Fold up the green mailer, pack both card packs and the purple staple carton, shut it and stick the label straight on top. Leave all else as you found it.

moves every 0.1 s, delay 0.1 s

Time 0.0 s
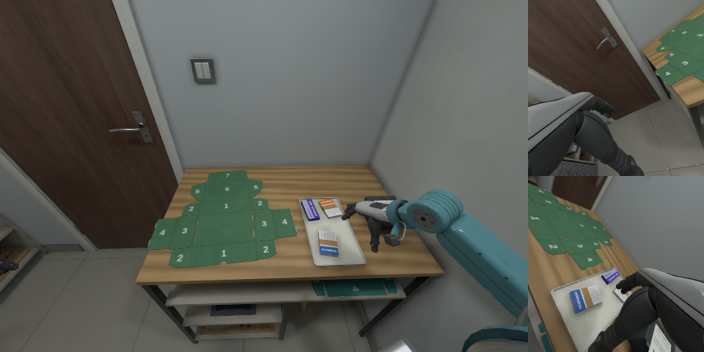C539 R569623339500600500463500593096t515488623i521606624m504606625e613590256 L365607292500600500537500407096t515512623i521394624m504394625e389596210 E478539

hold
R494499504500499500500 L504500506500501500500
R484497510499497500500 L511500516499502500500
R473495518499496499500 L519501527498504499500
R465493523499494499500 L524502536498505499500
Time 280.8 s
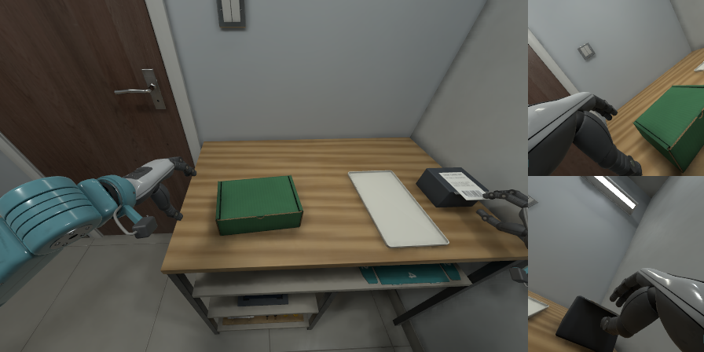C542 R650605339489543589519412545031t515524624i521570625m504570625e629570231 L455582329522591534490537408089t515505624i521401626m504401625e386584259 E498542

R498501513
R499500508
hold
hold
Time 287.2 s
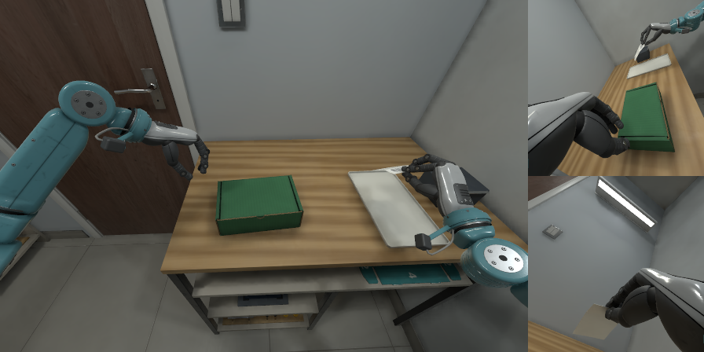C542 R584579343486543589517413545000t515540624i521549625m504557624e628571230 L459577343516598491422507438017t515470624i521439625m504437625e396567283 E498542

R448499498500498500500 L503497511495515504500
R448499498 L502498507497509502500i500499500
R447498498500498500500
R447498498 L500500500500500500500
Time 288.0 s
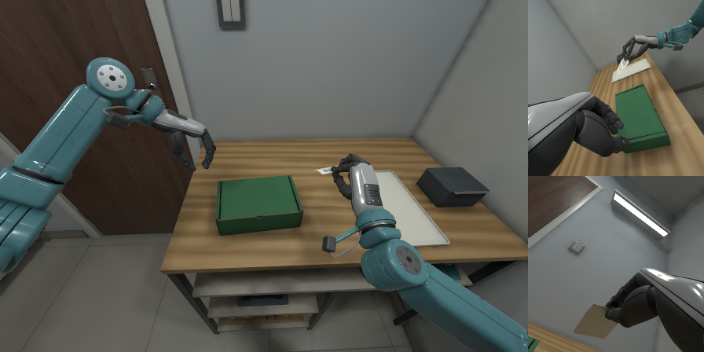C542 R540578342484543589516413546000t515540624i521549625m504557624e603599249 L460576347509598481411500455016t515469625i521438625m504438625e405561291 E498542

R448499498500499500500t502505498
R448499498
R449499499499498500500
R450499499
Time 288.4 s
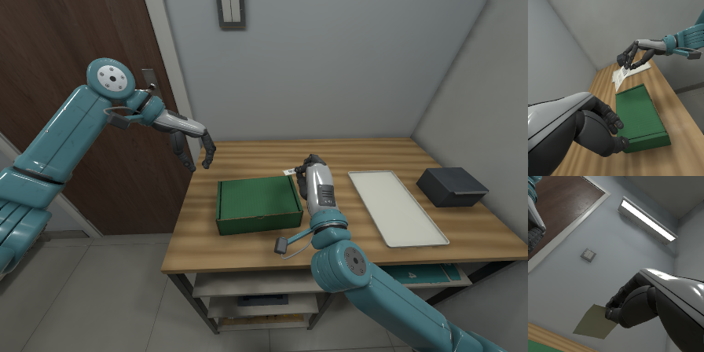C542 R518577341483543588516413546000t515539624i521549625m504557624e583608256 L460576347509598481411500455016t515469625i521438625m504438625e405561291 E498542

R452499498e461502514
R462499498500499500500e470499512
R474499499
R487500499t502506498
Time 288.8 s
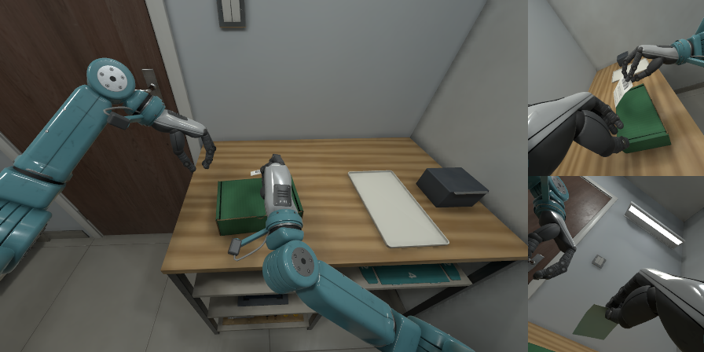C542 R499577341481544588515413547000t515539624i521549625m504557624e566609262 L460577347509598481411500455016t515469625i521438625m504438625e405561291 E498542

Rt502505499
R500500500
hold
hold
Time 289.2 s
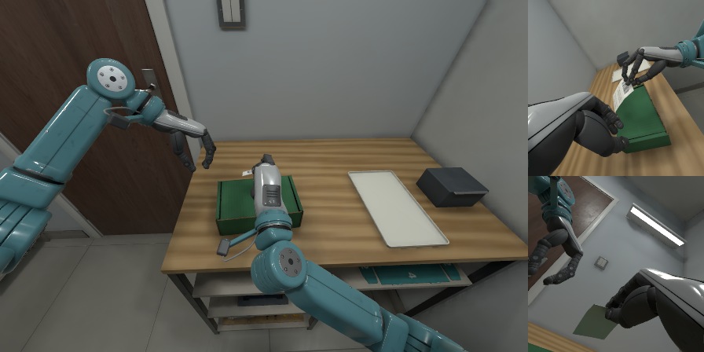C542 R495577341481544588515413547000t515539624i521549625m504557624e563609263 L460577347509598481411500455016t515469625i521438625m504438625e404561291 E498542

hold
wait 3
R499511500500501505500
R499521500499503510500
R498525500499503510500
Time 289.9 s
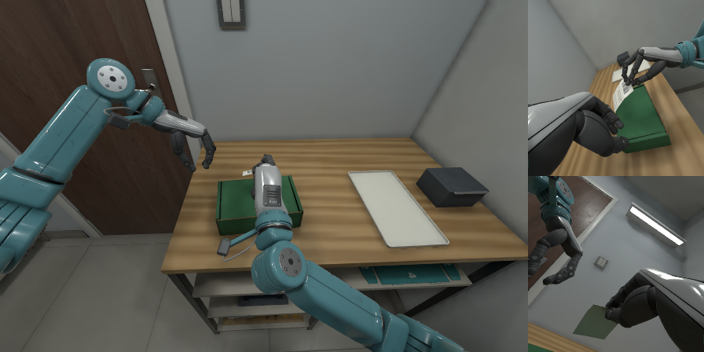C542 R495578341480543588517413547000t515539624i521549625m504557624e563610262 L460577347509598481411500455016t515469625i521438625m504438625e404561291 E498542

R499523500499502507500
R500521499499501504500
R500518498
R500516495
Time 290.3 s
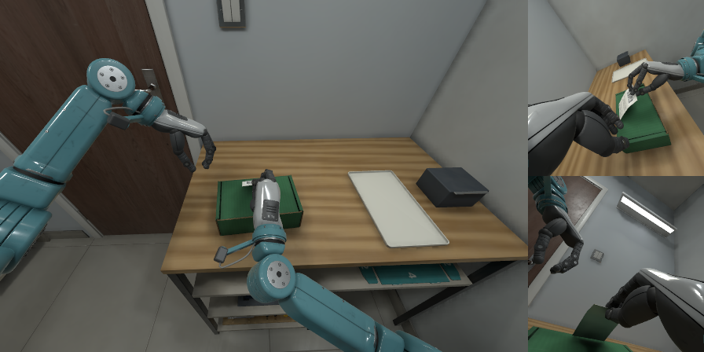C542 R495588341478542588528416547000t515539624i521549625m504557624e562612257 L460577347509598481411500455016t515469625i521438625m504438625e404561291 E498542

R501515493
R501514493
R501515494
R501515494
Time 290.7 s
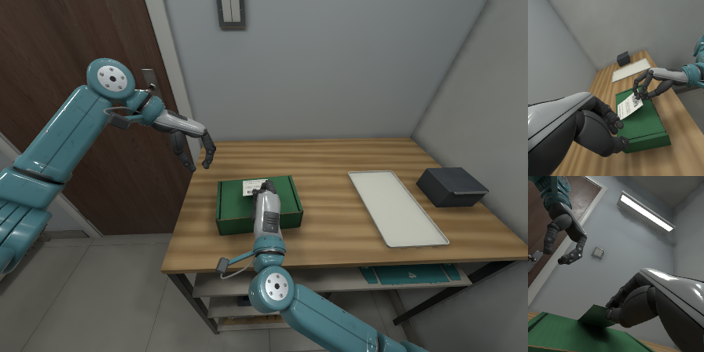C542 R495594338478542588528417547000t515539624i521549625m504557624e563613253 L460577347509598481411500455016t515469625i521438625m504438625e404561291 E498542

R501513495
R500508497
hold
hold
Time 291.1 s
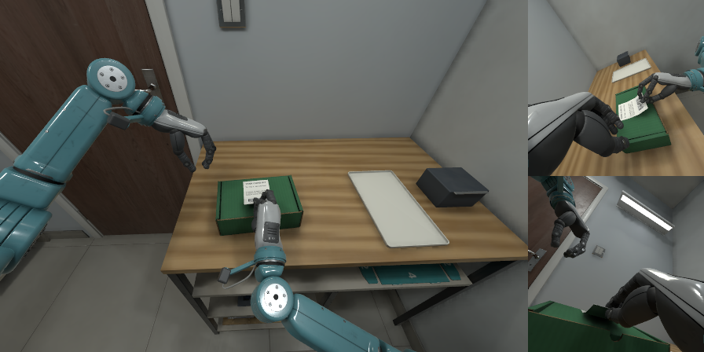C542 R495600336478543588528417547000t515539624i521549625m504557624e564613251 L460577347509598481411500455016t515469625i521438625m504438625e404561291 E498542

R500500500
hold
L506502501502501501500
L517506504506503502500
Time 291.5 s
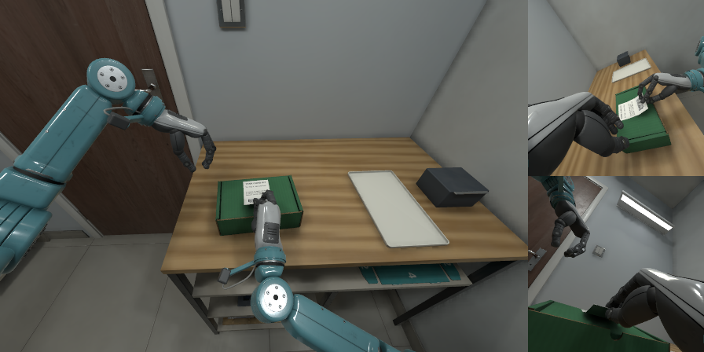C542 R495600336478543588528417547000t515539624i521549625m504557624e564613251 L460577347509598481411500455016t515469625i521438625m504438625e404561291 E498542

L529511507510504503500
L538515510513505504500
L543517511515506504500
L545517512516507505500
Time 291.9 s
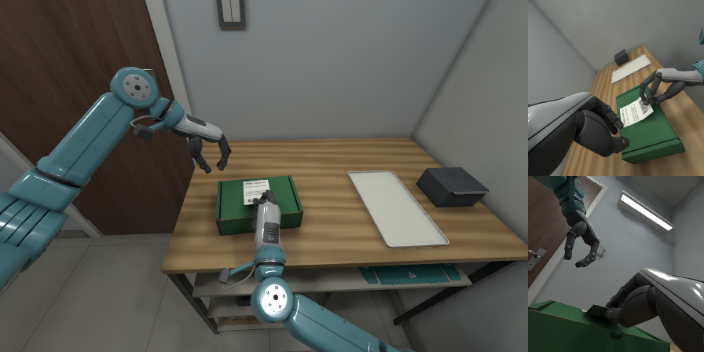C542 R495600336478543588528417547000t515539624i521549625m504557624e564613251 L470581350504600493409501459016t515469625i521438625m504438625e410563293 E498542

L544518512516506505500
L542520511516506504500
L533524508513505503500
L519528505
